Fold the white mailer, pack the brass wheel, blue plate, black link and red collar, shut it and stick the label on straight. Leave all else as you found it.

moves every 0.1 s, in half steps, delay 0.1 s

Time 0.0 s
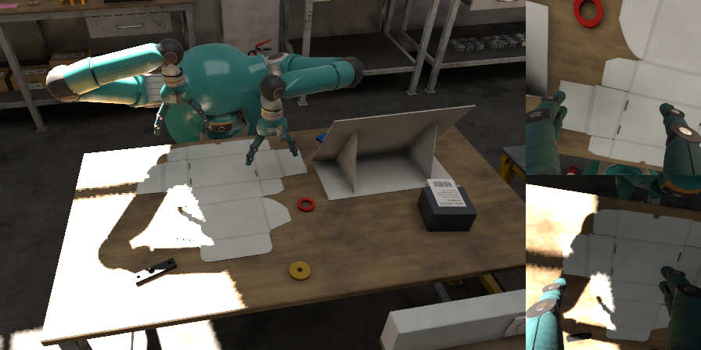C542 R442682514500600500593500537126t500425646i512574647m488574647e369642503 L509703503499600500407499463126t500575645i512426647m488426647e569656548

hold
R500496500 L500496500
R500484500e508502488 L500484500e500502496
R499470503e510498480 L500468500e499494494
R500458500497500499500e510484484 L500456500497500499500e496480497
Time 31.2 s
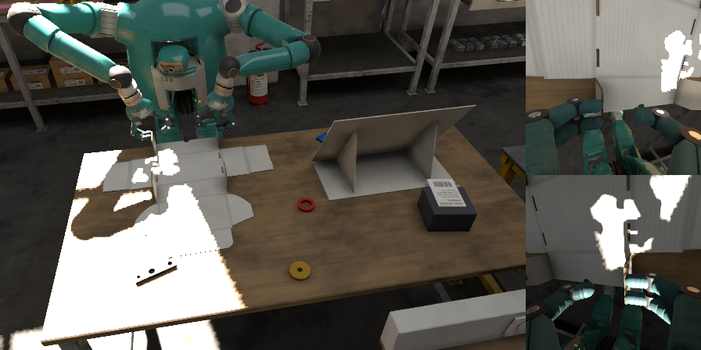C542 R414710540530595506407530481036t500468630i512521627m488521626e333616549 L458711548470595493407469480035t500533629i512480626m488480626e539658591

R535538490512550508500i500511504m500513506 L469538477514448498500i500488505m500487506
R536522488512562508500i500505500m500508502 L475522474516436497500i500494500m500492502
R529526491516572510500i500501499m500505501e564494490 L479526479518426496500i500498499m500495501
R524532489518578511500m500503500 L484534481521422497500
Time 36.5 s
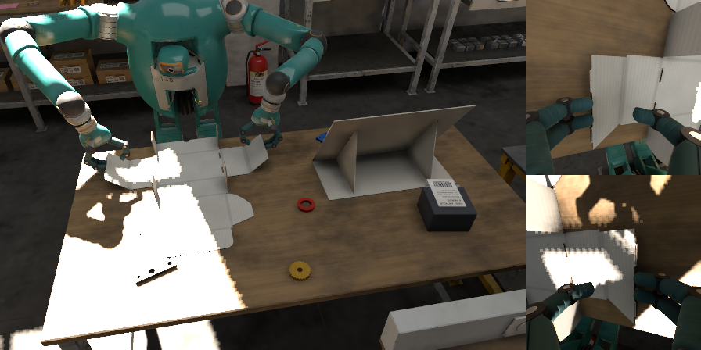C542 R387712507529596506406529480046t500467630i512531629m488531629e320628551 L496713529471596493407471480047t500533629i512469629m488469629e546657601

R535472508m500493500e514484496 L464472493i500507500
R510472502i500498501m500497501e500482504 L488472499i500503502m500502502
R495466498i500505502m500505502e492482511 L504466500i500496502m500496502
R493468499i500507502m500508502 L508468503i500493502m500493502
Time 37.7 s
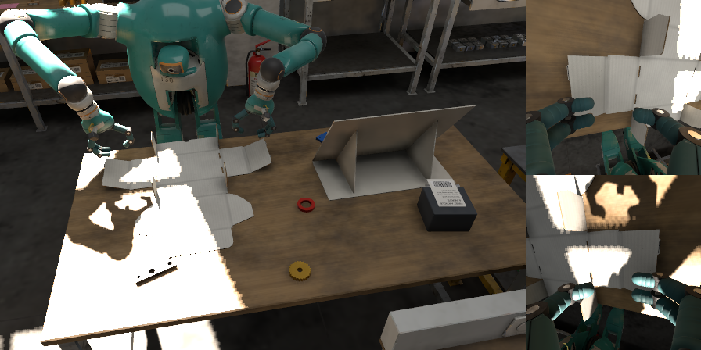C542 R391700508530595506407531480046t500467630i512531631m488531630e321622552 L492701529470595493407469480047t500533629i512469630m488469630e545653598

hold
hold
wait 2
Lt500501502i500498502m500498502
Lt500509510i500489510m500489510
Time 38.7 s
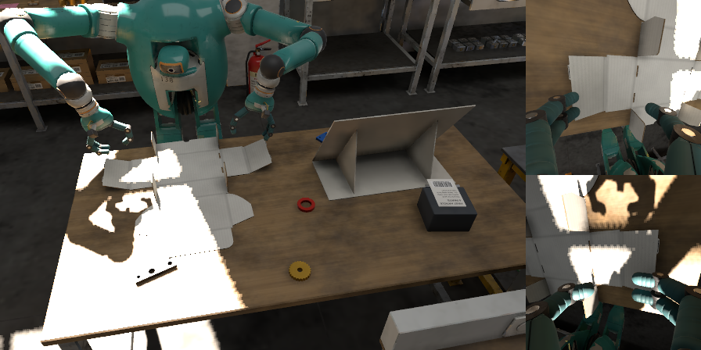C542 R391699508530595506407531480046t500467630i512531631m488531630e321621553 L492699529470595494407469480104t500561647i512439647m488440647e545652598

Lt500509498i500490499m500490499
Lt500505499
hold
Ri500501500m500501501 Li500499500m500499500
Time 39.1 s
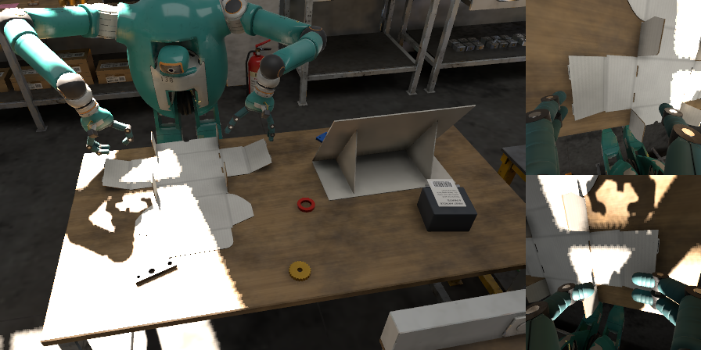C542 R391699508530595506407531480046t500467630i512531631m488531630e321621553 L492699529470595493407469480126t500575645i512426646m488426646e545652598

Rt500495506i500507506m500507506
Rt500483514i500520514m500520514
Rt500468516i500529516m500529516
Rt500468510i500531510m500532510
Rt500475503m500520504
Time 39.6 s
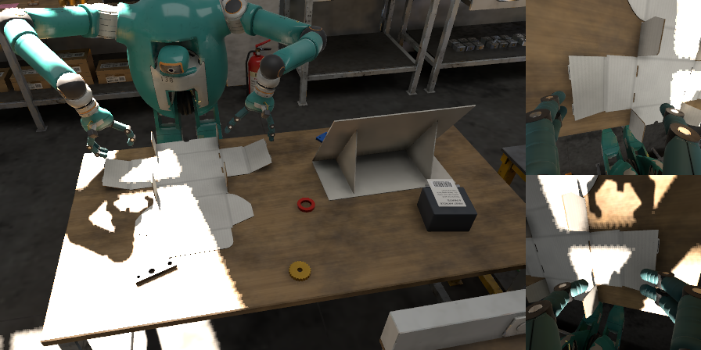C542 R391699508530595506407531480081t500451643i512549644m488549644e321621553 L492699529470595493407469480126t500575646i512426646m488426646e545652598

Rt500486499i500511500m500511500
Ri500507499m500506499
hold
R503500505497500499500t500506500i500495500m500496500 L497500493501500497500t500495500i500505500m500506500
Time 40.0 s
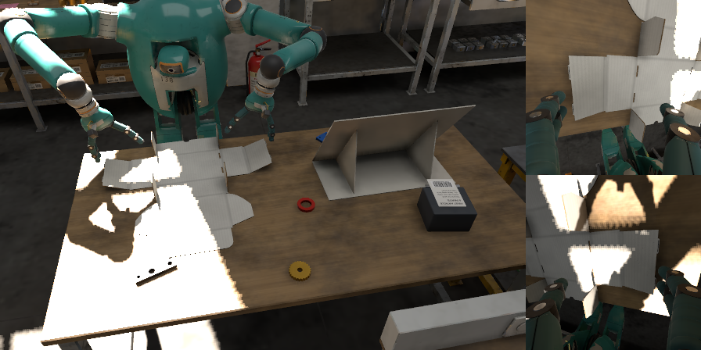C542 R391699508530595506407531480126t500425646i512571647m488571647e321621553 L492699529470595493407469480126t500575646i512426646m488426646e545652598

R514502526485502505500t500513500i500488500m500488500 L486500469501500493500t500488500i500512500m500512500
R529504548471504509500i500488500m500488500 L472502445503500488500t500489500i500512500m500512500
R540506567463506511500t500510499i500490499m500489499e517438517 L464504428505500482500t500490500i500511500m500511500
R544508576461506511500t500507500i500489500m500489500e535438508 L461504421503500479500t500493500i500511500m500511500
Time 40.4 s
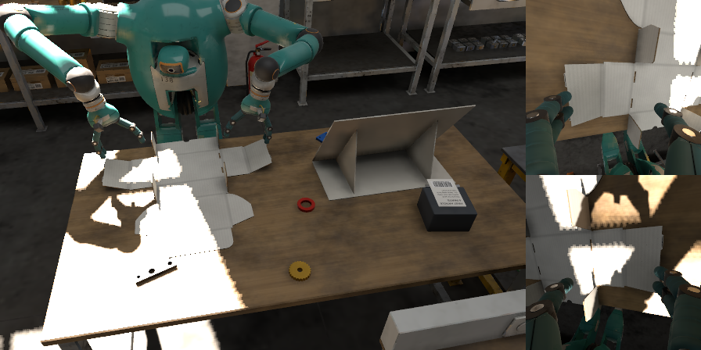C542 R394699513527596495406525478109t500436646i512563647m488562647e320617555 L489700522474596495406474480112t500565646i512436647m488436647e540652591

R546506580459506512500t500506500i500489500m500489500e539468493 L461504417503500479500t500494500i500511500m500512500
R547510582455506512500t500505500i500488500m500488500e551504472 L459504413503500479500t500494500i500511500m500511500
R547512577454506510500t500506500i500488500m500488500e574530455 L457506412503498479500t500494499i500511500m500511500
R539526561463506506500t500507500i500488500m500488500e585542450 L464522427502498481500t500493499i500512500m500512500
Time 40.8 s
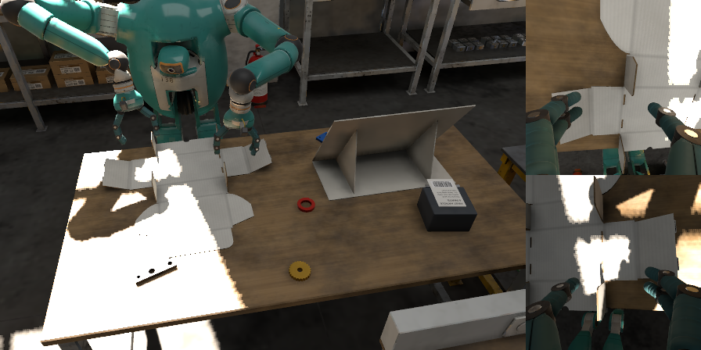C542 R404701529516592465403508477089t500444646i512550647m488549647e329610553 L480701505489599498403489480091t500557646i512449647m488449647e520650573

R528544540476504505500t500509500i500488500m500488500 L476544447502500486500t500492500i500512500m500512500
R516552519487502501500t500509500i500488500m500488500 L488554470500500491500t500491500i500512500m500512500
R505546506t500509500i500489500m500490500 L496546486t500491500i500512500m500512500
R499530503t500509500i500495500m500495500 L500532500t500491500i500505500m500505500
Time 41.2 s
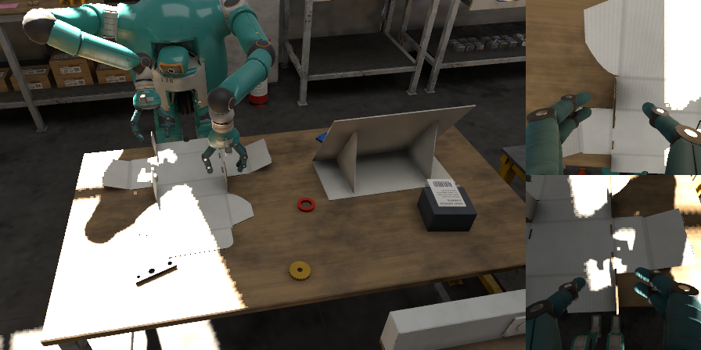C542 R410709538512584447402500478066t500453646i512536647m488535647e345620544 L475708493500600501402500479069t500548646i512462647m488463647e500650564

R498512501t500510500i500496500m500496500 Lt500491500i500505500m500505500
Rt500512500 Lt500489500i500503500
Rt500505499i500494499m500494499 L500502500t500498500
Rt500502500i500499500m500499500 Lt500490498i500510498m500509498
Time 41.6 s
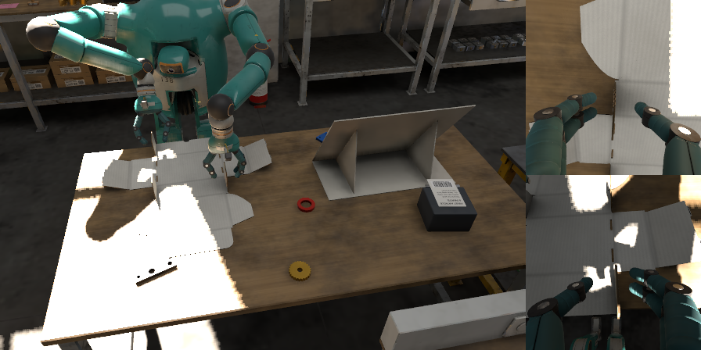C542 R410713538512584447402500479048t500464646i512530647m488529647e346623543 L475712493500600500402500479050t500537646i512469647m488470647e500652564

Rt500503500i500498500m500498500 Lt500495500i500504500m500504500
R497500499t500502500i500498500m500498500 L503500501i500505500m500505500
R493500499t500505500i500495500m500495500 Lt500496501i500504501m500504501
Rt500505500i500495500m500495500 Lt500495500i500505500m500505500
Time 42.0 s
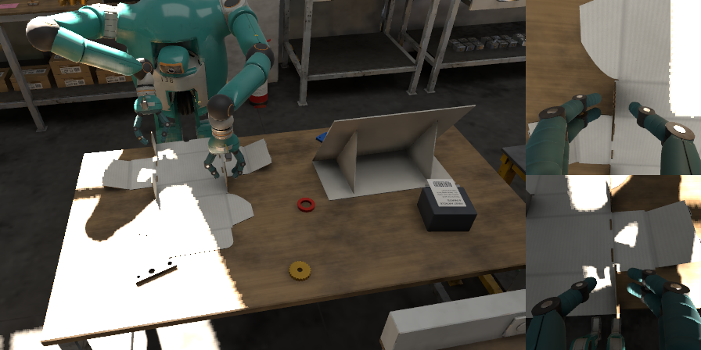C542 R410713538512584447402500479041t500469646i512527647m488527647e345623543 L475712493500600500402500479038t500530645i512475646m488475646e500652564

R497500499t500505500i500495500m500495500 L499500503t500495500i500505500m500505500
R501500497t500505500i500495500m500495500 Lt500495500i500505500m500505500
Rt500505500i500495500m500495500 Lt500495500i500505500m500505500
Rt500505500i500495500m500495500 Lt500495500i500505500m500505500
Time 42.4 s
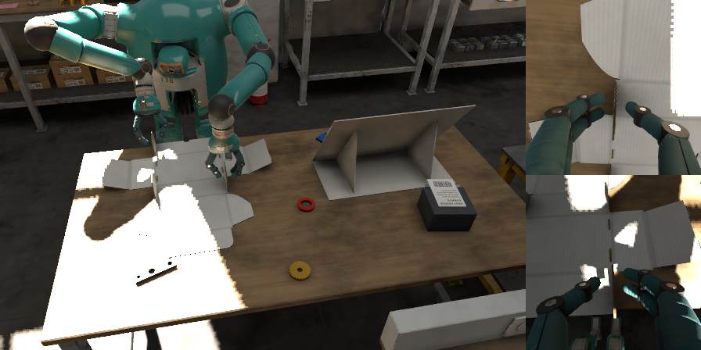C542 R409713538512584447402500479030t500474645i512521647m488521647e344623543 L475712494500600500402500479027t500525646i512481647m488481647e501653564

Rt500505500i500495500m500495500 Lt500495500i500505500m500505500
Rt500505500i500495500m500495500 Lt500495500i500505500m500505500
Rt500505500i500495500m500495500 Lt500495500i500505500m500505500
Rt500505500i500495500m500495500 Lt500495500i500505500m500505500
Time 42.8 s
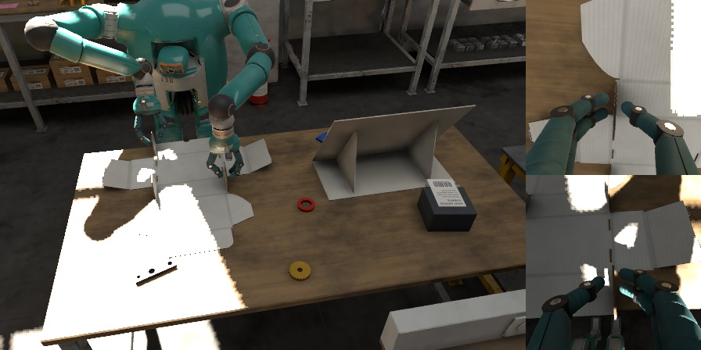C542 R409713538512584447402500479018t500480645i512516647m488515647e344623543 L475712494500600500402500479016t500519646i512486647m488486647e501653564

Rt500505500i500495500m500495500 Lt500495500i500505500m500505500
Rt500505500i500495500m500495500 Lt500495500i500506500m500505500
Rt500505500i500495500m500495500 Lt500495500i500506500m500505500
Rt500505500i500495500m500495500 Lt500495500m500504500
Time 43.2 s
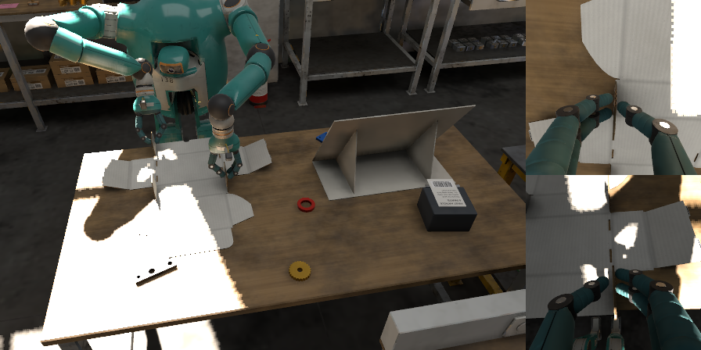C542 R409713538512584447402500479007t500486646i512510647m488510647e344623543 L475712494500600500402500479004t500513646i512492647m488492647e501653564

Rt500505500i500495500m500496500 Lt500498499i500502499m500502499
Rt500501500i500499500m500499500 Lt500489495i500509496m500508496
Rt500509495i500493496m500492496 Lt500481490i500515492m500515492
R499500498t500517491i500487493m500486493 Lt500478487i500518490m500517491
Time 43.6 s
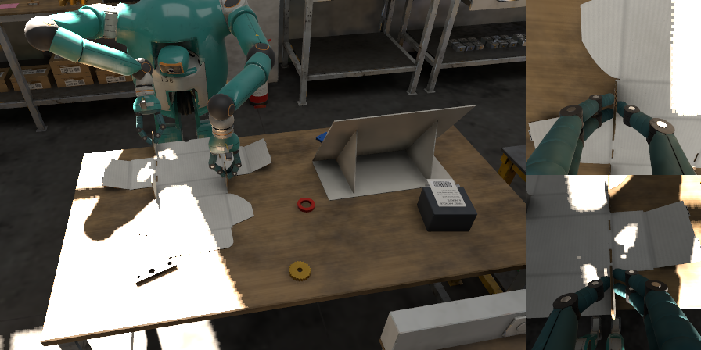C542 R409713538512584447402500479001t500489646i512507647m488507647e344623543 L475712494500600500402500479000t500510645i512495647m488495646e501653564

Rt500522487i500483491m500482490 Lt500479488
Rm500483491 Lt500479488m500517491
hold
hold
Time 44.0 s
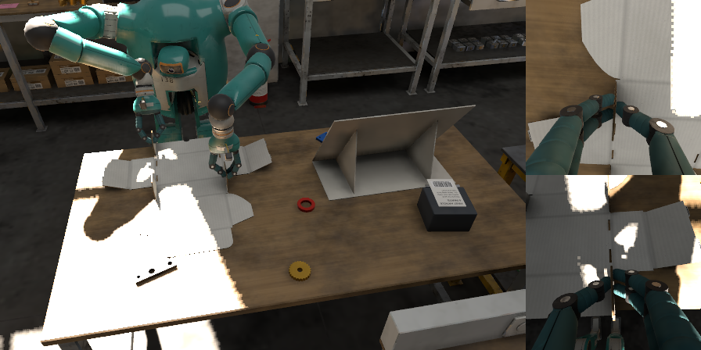C542 R409713538512584447402500479000t500491644i512505646m488505646e344623543 L475712494500600500402500479000t500509645i512495646m488495646e501653564

R502498495512500503500 L500502500
R502496490526500508500 L500504500
R503492483537500509500 L500504500
R505492478544500510500
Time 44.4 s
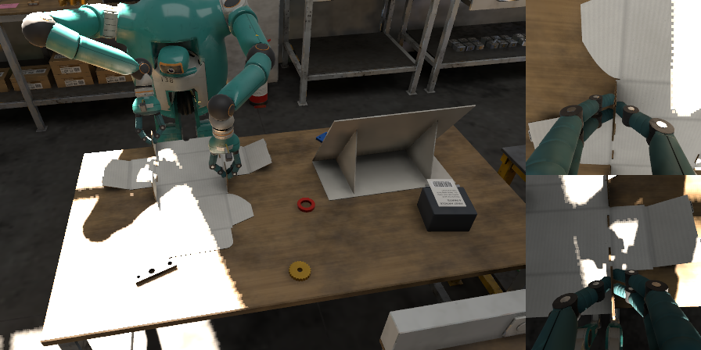C542 R409713537508590458402499479000t500491644i512505646m488505646e343621544 L475713494500600500402500479000t500509645i512495646m488495646e501653564

R507494472544500510500
R508500474541500507500e511496499 L500504500
R507504477531500505500e511508495
R505506478520500504500e510514493
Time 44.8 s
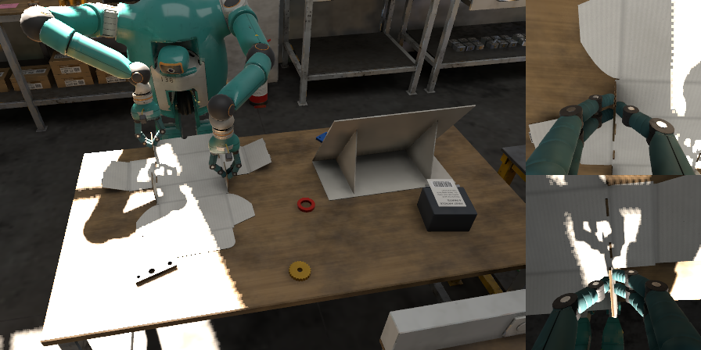C542 R410712532503599487402500479000t500491644i512505645m488506647e343618545 L475713494500600500402500479000t500509645i512495646m488495646e501653564

R504510480510500502500i500486494m500481490
R504510480 Li500519490
R503514479 L497498504490500498500
R503516479 L497492508478500495500
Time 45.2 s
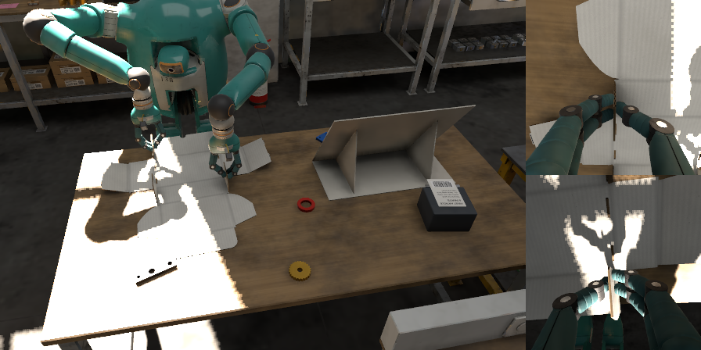C542 R411712528502600493402500479000t500491644i512504645m488506646e344619544 L475713494501600499402500478000t500509645i512495646m488495646e500653564

R503518479 L499488516465502492500
R503520479 L497488521458502491500
R501522479 L494490525459500493500
R502524481 L491492524464500493500
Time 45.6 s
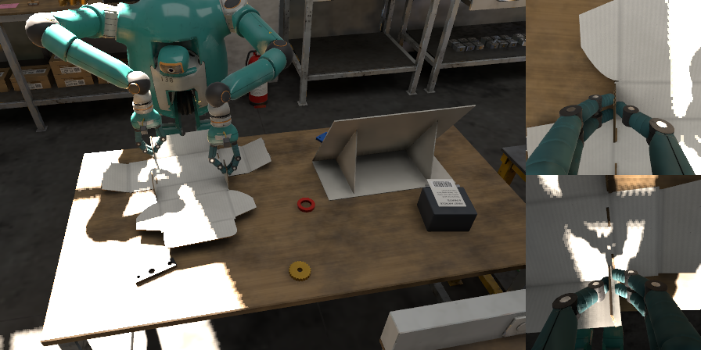C542 R412713524502600493402500479000t500492644i512505646m488507646e345621543 L474711497507596473402501479000t500509645i512495647m488496646e515653570

R503526483 L491494524464502493500
R502526486t500519490i500484492 L492498526465502492500m500515493
R500528487 L493502528465500492500
R501528488 L490506527465500492500
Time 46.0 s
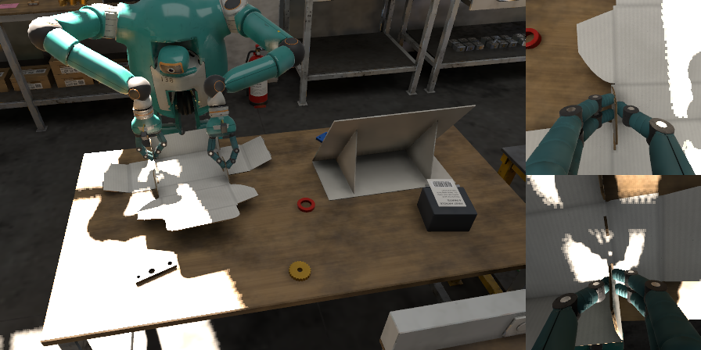C542 R413716520502600493402500479000t500492644i512505646m488507646e347624542 L474709502512585449402501479000t500509645i512494647m488496645e525653577

R499530489 L491508528465502492500
R500530491 L492510530465502492500
R500526496 L492514530466500494500e509528514
R499522498 L491516528468500493500e505530511
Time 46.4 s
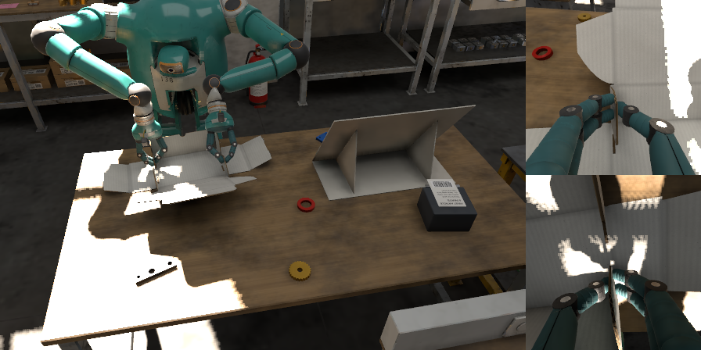C542 R414719518502600493402501479000t500492644i512505646m488507646e348627541 L472708507516567428402500479000t500509645i512494647m488496645e530657581

L493518528478500495500e500518504
L495520527489500496500e499500498
L496522524e497486493
L496524524e495482489
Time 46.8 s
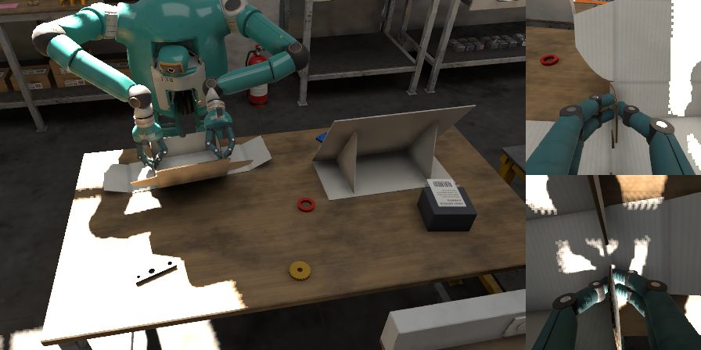C542 R414720517502600493402501479000t500492644i512505646m488507646e349628541 L471709512517555418402499479000t500510645i512495646m488496645e530660582

L496526524e492478488
L498528523e490476487
L499530521e487472486
L499530521e486472484
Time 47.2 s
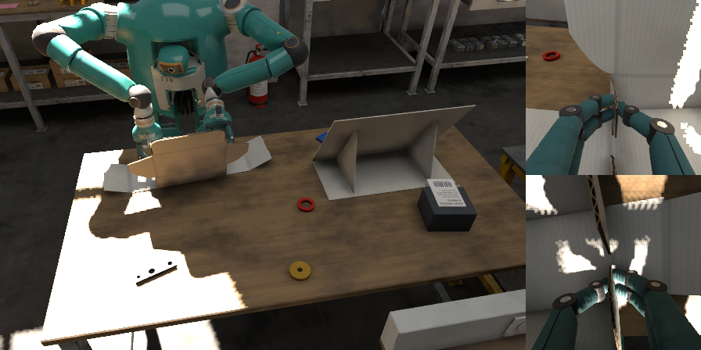C542 R414720517502600493402501479000t500492644i512505646m488507646e349627541 L469710517517554418402499479000t500510645i512495645m488496646e529654580

L500528515e486478484
L502526508e488484488
Rt500518491i500483491 Le492490493
L504516498
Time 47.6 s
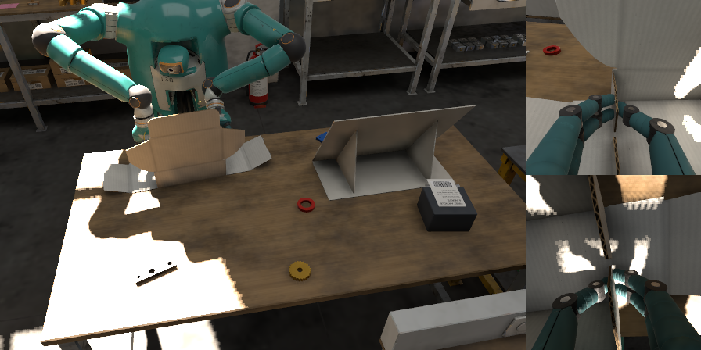C542 R414720517502600493402501479000t500492644i512505646m488507646e349628541 L469713520517554418402499479000t500510645i512496645m488496646e526649577

R499512503
hold
hold
R498516501
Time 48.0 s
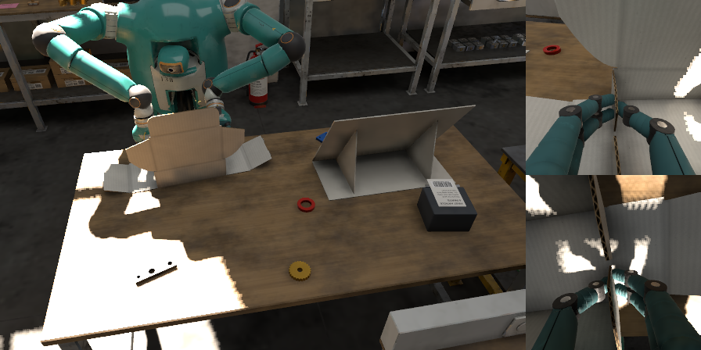C542 R414720517502600493402501479000t500492644i512505646m488507646e349628541 L469713520517555418402499479000t500510645i512496645m488496646e526649577

R500522500 L504516494
R500522500
L503518496e493496494
L502520499500496496500t500478488i500517492e475488481
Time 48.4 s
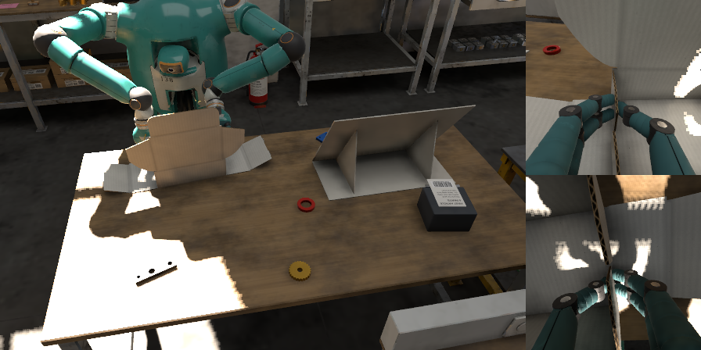C542 R414722517502600493402501479000t500492644i512505646m488507646e349629541 L469713520517554418402499479000t500510645i512496645m488496646e526649577

L501520502497490493500e460492470
L501518502496486491500e455504470
L501516502495484489500e457512474
L501516502493484490500e452510474
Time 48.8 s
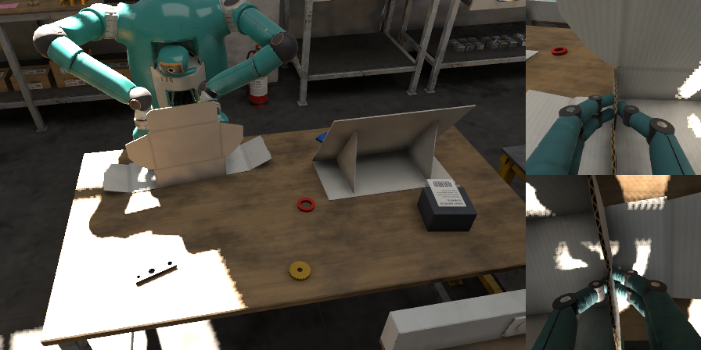C542 R414722517502600493402501479000t500492644i512505646m488507646e349629541 L468715522525549417404501472000t500510645i512496645m488496646e519647572

L499516503493486490500e448506474
L500516504493486490500e449508475
L498518505493486490500m500517491e452516478
L497518504493490490500e462520485
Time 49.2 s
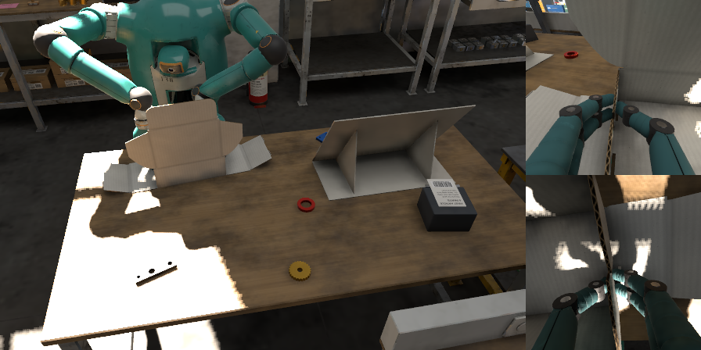C542 R414722517502600493402500479000t500492644i512505646m488507646e349629541 L468715523535544417407503463000t500509645i512495646m488495647e510647567

hold
L500518500495494489500
hold
hold
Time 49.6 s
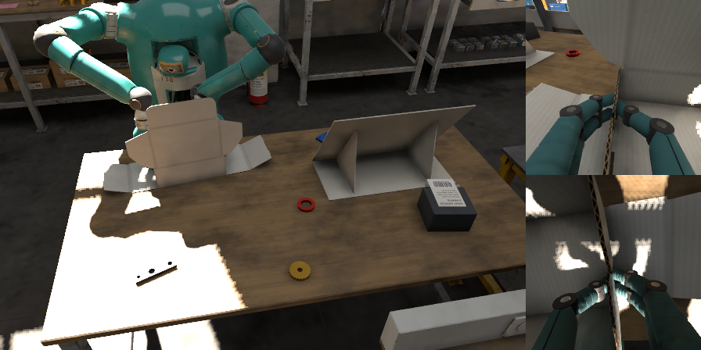C542 R414722517502600493402500479000t500492644i512505646m488507646e350629541 L468715523535545418408502461000t500510645i512496646m488495647e509647567

R498506501t500509496i500491496m500490496
R500500500t500501500i500500501m500499500
R500498500t500499500i500502500m500501500
R500498500t500497500i500503500m500502500
Rt500496499i500503499m500503499
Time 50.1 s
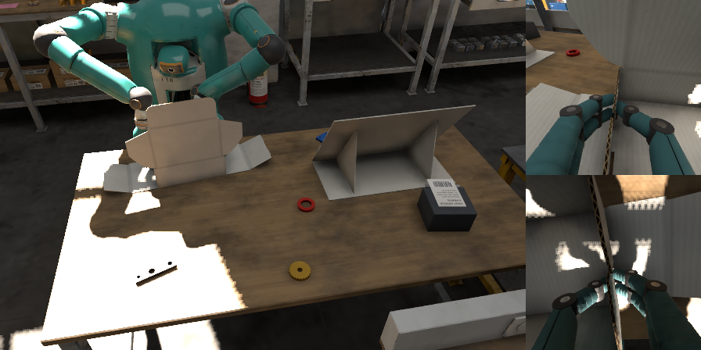C542 R414721517502600493402500479000t500490645i512506647m488509647e349628541 L468715523535545418408502461000t500509645i512496646m488495647e509647567

R498494501497500499500t500491500i500511500m500508500
R495472504485496496500t500483501i500518500m500518500
R492444506468494493500t500478501i500523500m500522500
R489422510455492488500t500484501i500518500m500517500
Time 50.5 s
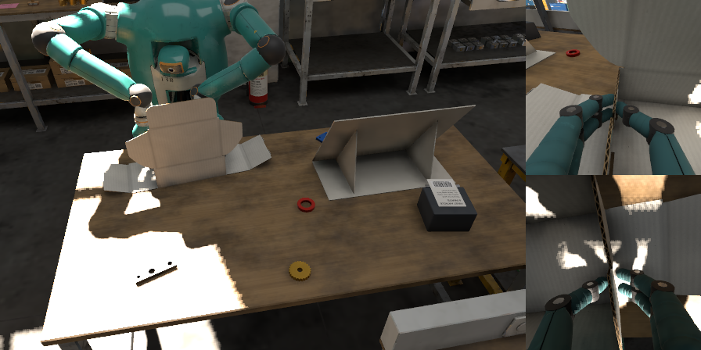C542 R414719517503599488403500478018t500481645i512515647m488517646e348626542 L468715523535545418408502461000t500509645i512496646m488495647e509647567

R481416507452490487500e445434534
R450438488467492491500t500497500i500505500e431456537
R420468465487496495500e416484537
R401498449504498500500e417504534
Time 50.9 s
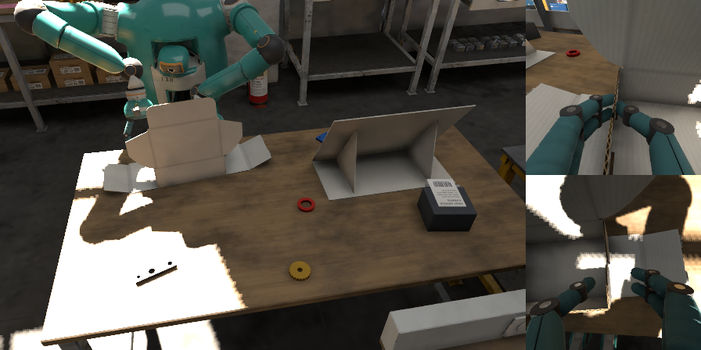C542 R408702517512590459404500472050t500465646i512533647m488533646e336613549 L468715523535544418408502461000t500510645i512496646m488495647e509647567

R394516443515500504500e430512530
R393522440519500507500e445518524
R392522442519500507500e456516520
R393522442519500507500
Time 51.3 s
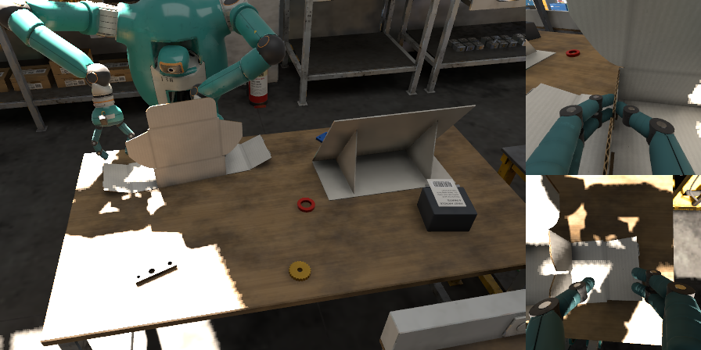C542 R386703506511593466404501471051t500465646i512533647m488533646e320615556 L468715523535544418408502461000t500510645i512496646m488495647e509647567

R399520444518500505500
R418520457515498504500
R441512468511498504500
R470506483
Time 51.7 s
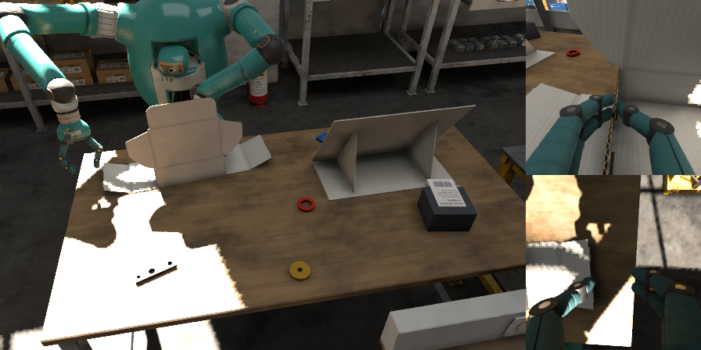C542 R365708495508597478404501471051t500465646i512533647m488533646e314620558 L468715523535545418408502461000t500509645i512496646m488495647e509647567

hold
R499502498
hold
hold
Re496510500
